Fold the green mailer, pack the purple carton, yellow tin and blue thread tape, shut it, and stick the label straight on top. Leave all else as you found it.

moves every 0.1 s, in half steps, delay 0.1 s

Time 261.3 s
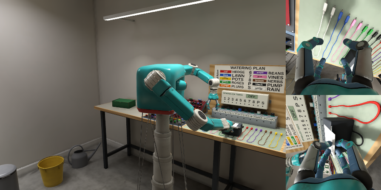C511 R658624605557534575429567524014t500487623i514500624m500515623r483500623e574582521 L649607670500600500588500547068t500541623i541500624m500459623r459500623e617529730

Rt500505500i494500500m500494500r505500500
Rt500505500i494500499m500494499r505500500
Rt500500499i493500499m500494499r505500500
Rt500500499i498500499m500498499r505500500
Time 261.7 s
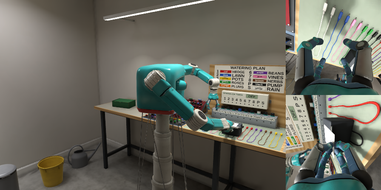C511 R658624605557534575429567524004t500492624i509500624m500509624r488500623e574582521 L649607670500600500588500547068t500541623i541500624m500459623r459500623e617529730

Rr505500500
R500496503t500502499i495500498m500496498r502500499
R498490501t500507496i487500493m500488494r508500494
R498482501t500511493i480500488m500482489r516500489
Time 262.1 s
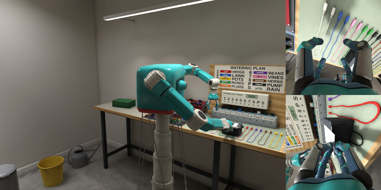C511 R658624605557534575429567524004t500491623i509500624m500509624r491500624e574582521 L649607670500600500588500547068t500541623i541500624m500459623r459500623e617529730

R501478502t500514492i478500485m500479486r519500487
R501476502r518500489
R501474502498500501500t500512493
R503472503r517500489
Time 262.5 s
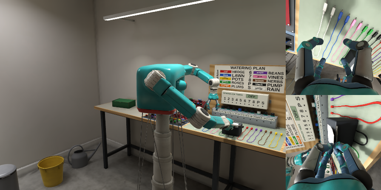C511 R658620606557534575429567523000t500494622i506500623m500506623r493500622e577578519 L649607670500600500588500547068t500541623i541500624m500459623r459500623e617529730

R501468504
R501470502500502500500
R501468502e536432496
R500466500e529438496
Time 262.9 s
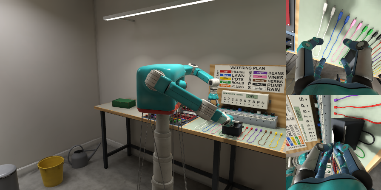C511 R659614606557534575429567523000t500494622i506500623m500506623r493500622e585565516 L649607670500600500588500547068t500541623i541500624m500459623r459500623e617529730

R497462497e523440493
R496462495
R497474497
hold
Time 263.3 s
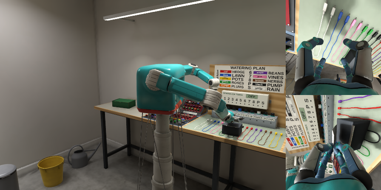C511 R659607606557534575429567523000t500494622i506500623m500506623r493500622e591552515 L649607670500600500588500547068t500541623i541500624m500459623r459500623e617529730

R497496500t500511493i478500485m500479486r516500490
hold
hold
B497500499
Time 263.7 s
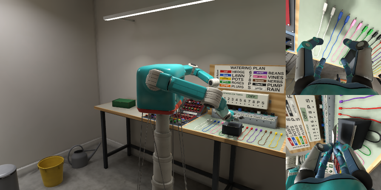C511 R659606606557534575429567523000t500494622i506500623m500506623r493500622e591550514 L649607670500600500588500547068t500541623i541500624m500459623r459500623e617529730

B493500497
B488500494
B482500490
B477500487
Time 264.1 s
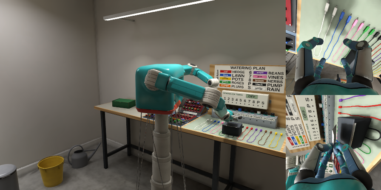C511 R656606606557534575429566524000t500494622i506500623m500506623r493500622e588550515 L647607671500600500589500546068t500541623i541500624m500459623r459500623e614529731

B472500485
B466500483
B461500480
L497496500 B458499477
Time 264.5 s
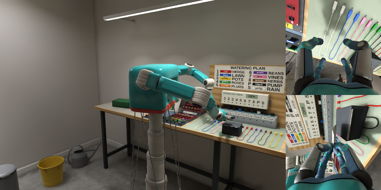C511 R645606608559534573430566526000t500494622i506500623m500506623r493500622e574550519 L638607673500600500590500543068t500541623i541500624m500459623r459500623e607529734

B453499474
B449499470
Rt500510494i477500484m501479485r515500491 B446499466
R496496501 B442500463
